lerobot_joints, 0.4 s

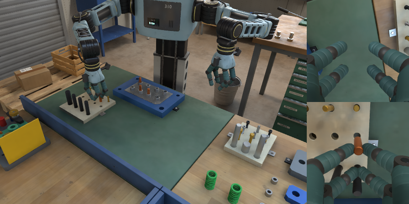R joints 79 24 -80 67 78 -91 -30, 575 -137 963, 0 0 -100, 30 95 0, 7, tips 19 -11 131, 19 12 131, -19 6 130, -19 -6 130. L joints 81 71 -70 102 -90 102 87, 459 358 1067, 0 0 -100, 55 83 0, 27, tips 18 21 131, 19 -22 131, -19 -21 131, -19 21 131. Torso joints 746. Base. Camera 1346 405 1570, -77 -28 -57, -35 94 1
{"right_j1.pos": 78.5, "right_j2.pos": 24.1, "right_j3.pos": -79.9, "right_j4.pos": 67.5, "right_j5.pos": 78.1, "right_j6.pos": -90.6, "right_j7.pos": -30.1, "right_grip.pos": 6, "right_thumb_x.pos": 18.6, "right_thumb_y.pos": -10.8, "right_thumb_z.pos": 130.8, "right_index_x.pos": 18.6, "right_index_y.pos": 12.4, "right_index_z.pos": 131.2, "right_middle_x.pos": -18.6, "right_middle_y.pos": 5.7, "right_middle_z.pos": 130.1, "right_ring_x.pos": -18.6, "right_ring_y.pos": -5.7, "right_ring_z.pos": 130.0, "left_j1.pos": 81.2, "left_j2.pos": 70.6, "left_j3.pos": -69.9, "left_j4.pos": 102.1, "left_j5.pos": -90.5, "left_j6.pos": 102.1, "left_j7.pos": 87.4, "left_grip.pos": 24, "left_thumb_x.pos": 18.5, "left_thumb_y.pos": 21.3, "left_thumb_z.pos": 130.9, "left_index_x.pos": 18.6, "left_index_y.pos": -21.6, "left_index_z.pos": 131.2, "left_middle_x.pos": -18.6, "left_middle_y.pos": -21.4, "left_middle_z.pos": 130.8, "left_ring_x.pos": -18.6, "left_ring_y.pos": 21.2, "left_ring_z.pos": 130.6, "t1.pos": 745.5, "forward.pos": 0.0, "left.pos": 0.0, "turn_left.pos": 0.0}

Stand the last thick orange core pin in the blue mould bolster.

{"right_j1.pos": 81.3, "right_j2.pos": 21.3, "right_j3.pos": -79.2, "right_j4.pos": 77.7, "right_j5.pos": 80.3, "right_j6.pos": -95.5, "right_j7.pos": -17.3, "right_grip.pos": 0, "right_thumb_x.pos": 18.6, "right_thumb_y.pos": -2.4, "right_thumb_z.pos": 127.4, "right_index_x.pos": 18.6, "right_index_y.pos": -1.6, "right_index_z.pos": 125.4, "right_middle_x.pos": -18.6, "right_middle_y.pos": -5.2, "right_middle_z.pos": 125.2, "right_ring_x.pos": -18.6, "right_ring_y.pos": 5.0, "right_ring_z.pos": 124.4, "left_j1.pos": 81.1, "left_j2.pos": 70.6, "left_j3.pos": -70.0, "left_j4.pos": 102.1, "left_j5.pos": -90.5, "left_j6.pos": 102.0, "left_j7.pos": 87.4, "left_grip.pos": 24, "left_thumb_x.pos": 18.5, "left_thumb_y.pos": 21.0, "left_thumb_z.pos": 130.7, "left_index_x.pos": 18.6, "left_index_y.pos": -22.0, "left_index_z.pos": 131.2, "left_middle_x.pos": -18.6, "left_middle_y.pos": -21.7, "left_middle_z.pos": 130.8, "left_ring_x.pos": -18.6, "left_ring_y.pos": 20.9, "left_ring_z.pos": 130.7, "t1.pos": 746.1, "forward.pos": 0.0, "left.pos": 0.0, "turn_left.pos": 0.0}
